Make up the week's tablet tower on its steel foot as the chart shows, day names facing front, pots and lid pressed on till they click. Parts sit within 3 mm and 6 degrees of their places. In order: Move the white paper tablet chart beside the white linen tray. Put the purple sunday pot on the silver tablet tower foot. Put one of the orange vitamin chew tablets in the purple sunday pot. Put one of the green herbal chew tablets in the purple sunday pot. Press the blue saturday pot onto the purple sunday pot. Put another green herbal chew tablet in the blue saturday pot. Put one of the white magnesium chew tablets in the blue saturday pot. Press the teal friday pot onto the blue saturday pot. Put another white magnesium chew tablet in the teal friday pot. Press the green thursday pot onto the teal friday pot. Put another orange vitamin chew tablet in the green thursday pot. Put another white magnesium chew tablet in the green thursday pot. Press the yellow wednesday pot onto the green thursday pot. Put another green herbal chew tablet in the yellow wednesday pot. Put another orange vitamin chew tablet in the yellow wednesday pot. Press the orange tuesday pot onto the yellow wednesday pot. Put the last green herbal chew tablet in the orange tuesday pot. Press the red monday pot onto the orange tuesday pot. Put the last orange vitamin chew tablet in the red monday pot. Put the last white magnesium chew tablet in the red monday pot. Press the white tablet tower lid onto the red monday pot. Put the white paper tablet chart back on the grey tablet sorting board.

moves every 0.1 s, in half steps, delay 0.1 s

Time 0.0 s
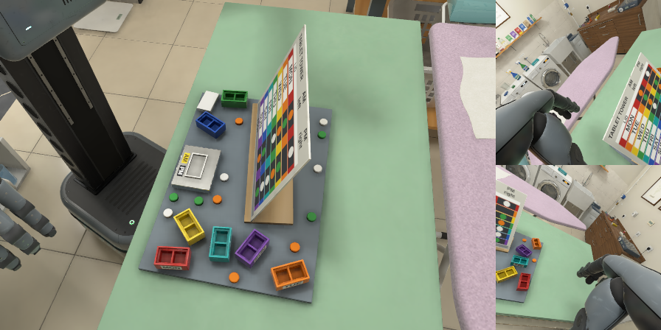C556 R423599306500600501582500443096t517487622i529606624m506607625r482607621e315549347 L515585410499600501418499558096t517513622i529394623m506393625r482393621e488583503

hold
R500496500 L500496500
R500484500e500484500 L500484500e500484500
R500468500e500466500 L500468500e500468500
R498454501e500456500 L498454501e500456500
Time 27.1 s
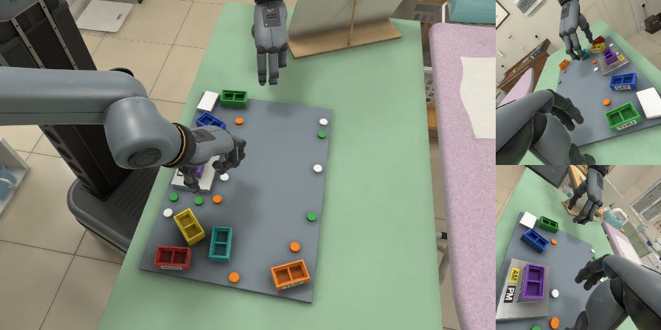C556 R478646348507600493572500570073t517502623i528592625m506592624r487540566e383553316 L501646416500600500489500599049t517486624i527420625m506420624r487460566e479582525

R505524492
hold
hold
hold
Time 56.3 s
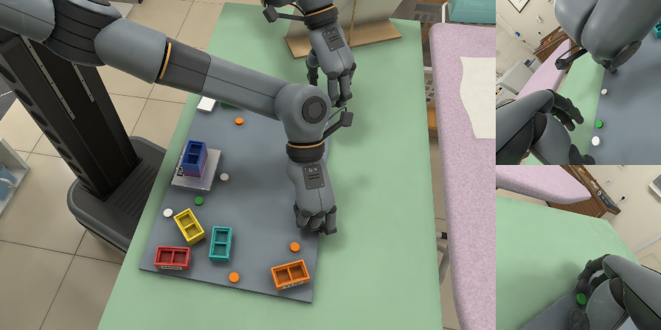C556 R522666336491600498524500403014t517525608i526567608m506544575r487540566e434586373 L531646396500600500452500588049t517486624i527420625m506421625r487460567e481604498

R497504499
hold
Rt500499500i500502501
hold
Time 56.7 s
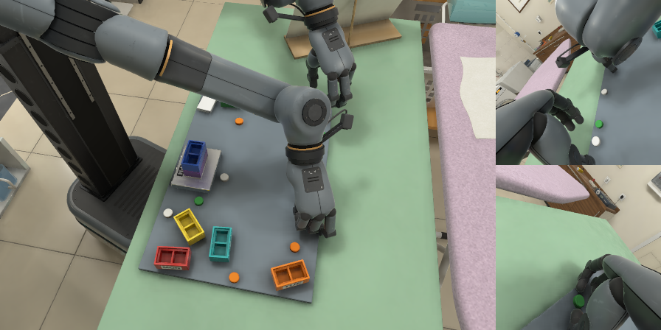C556 R522666335491600498524500403014t517525607i526567608m506544575r487540566e435585373 L531646396500600500452500588049t517486624i527420625m506421625r487460567e481604498

R496500498e503490485
R496498498e503480473
Ri500502501e503488482
hold
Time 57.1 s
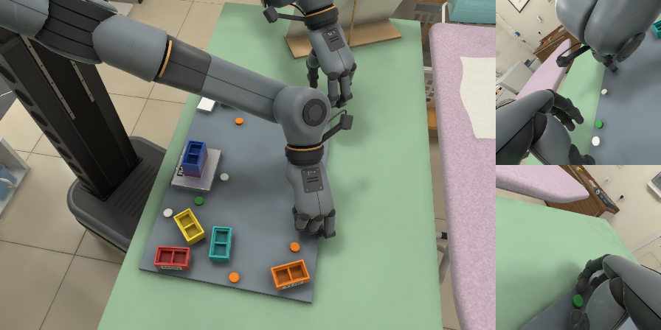C556 R521666335491600498524500403015t517524607i526568609m506544575r487540566e435583370 L531646396500600500452500588049t517486624i527420625m506421625r487460567e481604498

R498504501i500501501
R498508501
hold
hold
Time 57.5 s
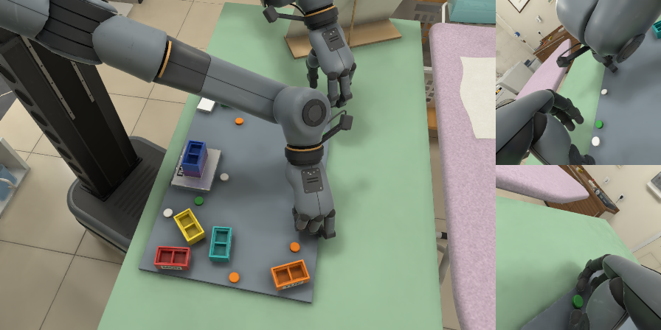C556 R521666334491600497524500403015t517524607i526568609m506544575r487540566e435583370 L531646396500600500452500588049t517486624i527420625m506421625r487460567e481604498

hold
Lt500501500i500499500m500501499
Lt500507501i501492501m500513493
Ri500501502 Lt500517501i502483501m500529477
Lt500523498i502479499m500531460
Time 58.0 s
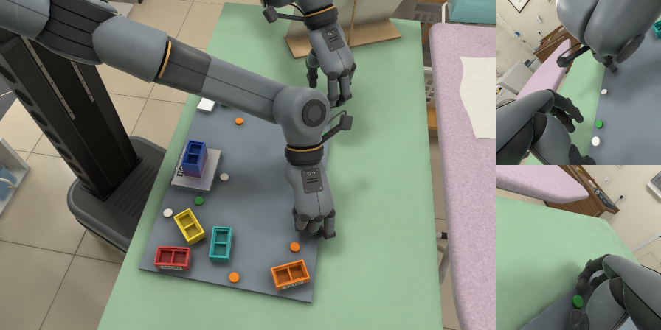C556 R521666334491600497524500403015t517524607i526568608m506544575r487540566e435584370 L531646396500600500452500588052t517490624i527415626m506430620r487460567e481604498

Lt501519497i502484498m500519464
Lm500507479
Lt500505499
R497508502501500502500 Lm500500495
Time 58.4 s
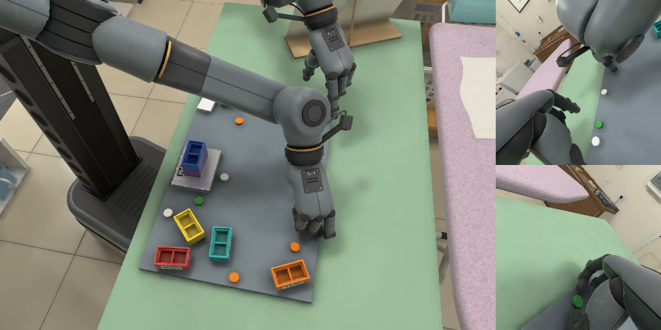C556 R521666334491600497524499403015t517524607i526568609m506544575r487540566e435584370 L531646396500600500452500588070t517513622i529396624m506456580r487460567e481604498

Lt500499500i500501500m500500496
R498506504t500505500i499495500 Lt500494502i500506501
Lt500489502i499511501
Lt500486501i499509499m500500499
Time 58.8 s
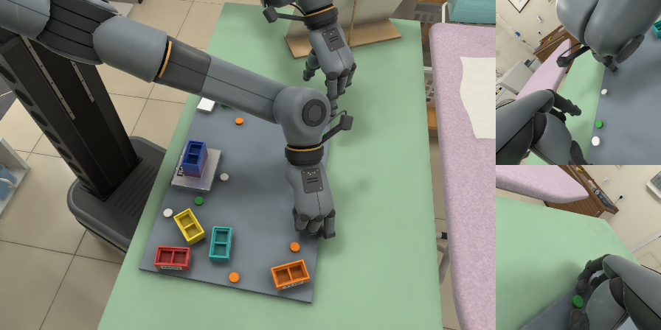C556 R521666334491600497523500403012t517526608i526565609m506544575r487540566e435584370 L531646396500600500452500588063t517510623i528403626m506457576r487460567e481604498

R498504501i499496500 Lt500490499
Ri499496501 Lt500491494i500506493
Rt500502501 Lt500489487i500510486
Rt500503500 Lt500489485i499511485
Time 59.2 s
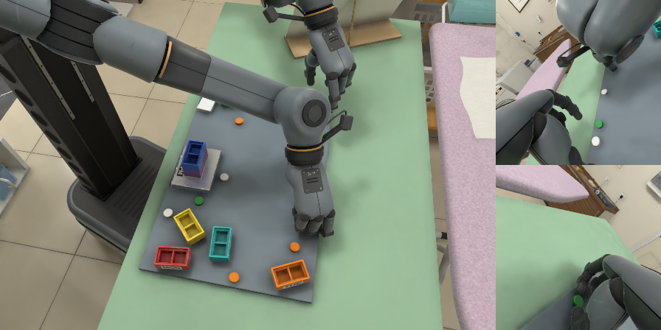C556 R521666334491600498523500403006t517529607i525560609m506544575r487540566e435584371 L531646396500600500452500588042t517494621i527415621m506456575r487460567e481604498

Rt500500499i500499499m500500499 Lt500490490i499510491
Rt501501499i500498499m500500497r500500498 Lt500490496i499510497
Ri500498499r500500497 Lt500496499i500500499
R499500503t501503500i500497500m500500497r500500497 Lt500497499i500503499m500500498r500500498
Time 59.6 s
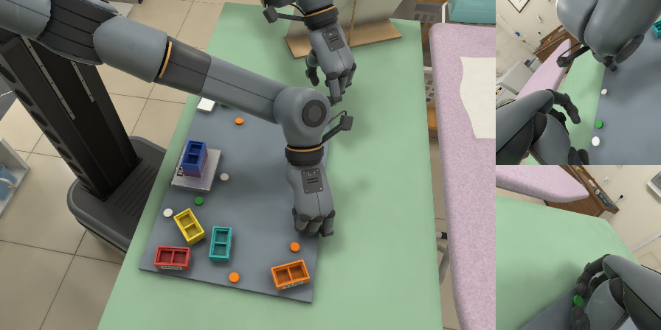C556 R521667334491600498523500403005t517529607i525560608m506544573r487540565e435584371 L531646396500600500452500588021t517480608i526428609m506456575r487460567e481604498

R498494504502500499500m500500497r500500497 Lt500500499i500504500m500499500r500501500
R495484503 Lt500498500m500500501r500500501
R490476503502500496500t500504499i500497499m500500497r500501498 Lt500497500m500500501r500500501
R481470511502492496500 Lt499500500
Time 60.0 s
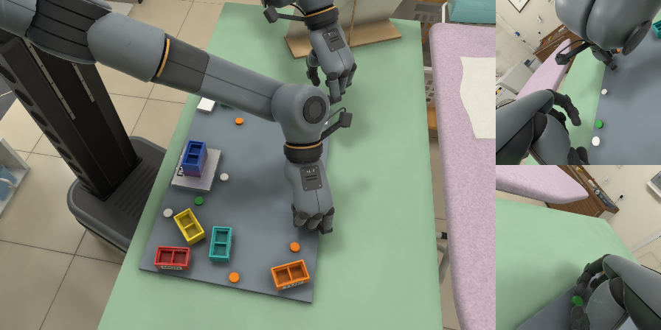C556 R520665335492600498523500403005t517530608i525559609m506544569r487540562e435578365 L531646396500600500452500588018t518479608i526432609m506456575r487460567e481604498

R469462518503482498500 Lt500498500i500503499m500500498r500500498
R458456523502470499500i500496498m500500499r500501498 Lt500498500i500500499m500500501r500499500
R446452530502456499500 Lt500499499i500501499m500500499r500500499
R437454535504448500500 L499502491502500499500t500499500i500498501m500500501r500500501
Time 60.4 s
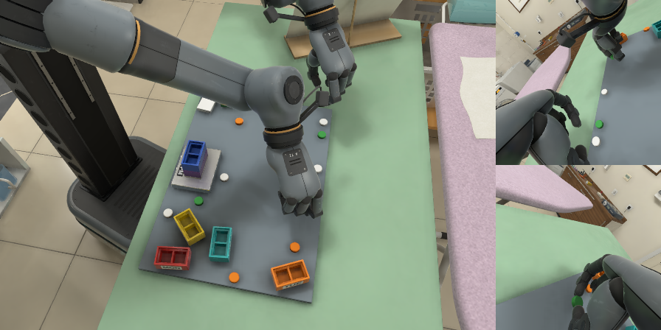C556 R513656339494600498540500408004t517530608i525559609m506544567r487541560e431560350 L531646396500600500452500588015t517476608i526433608m506456575r487459566e481604498

R432456538504444500500 L496508470504500495500i500499501
R429460537504442500500 L494516446505500492500
R430464539505442501500 L494524418504500491500
R427468538504442502500e421472444 L492530400504500491500
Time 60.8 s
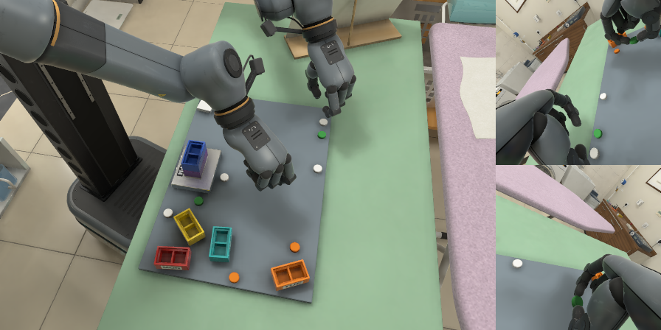C556 R498647348496600498573502432004t517530608i525559609m506544567r487542559e418543336 L531649387503600503452499588015t517475608i526432609m506456575r487460567e482605492

R427472538503442501500e419480450 L492532396503500494500
R426478539501442502500e422486458 L493528405501500495500
R425484542501444502500e425496463 L493520430
R427494541501444502500e431502469 L495512456
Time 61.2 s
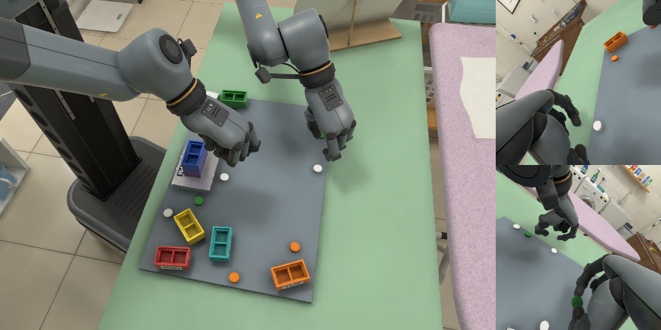C556 R482641356496600498595503469004t517530608i525559609m506544567r487542559e401538325 L529655366508600505452499588015t517475608i526432609m506456575r487460567e481606471

R430510539499446503500e436516470 L498506480
R442524532499456503500e455532478
R466534518500474500500
R484534505500490500500
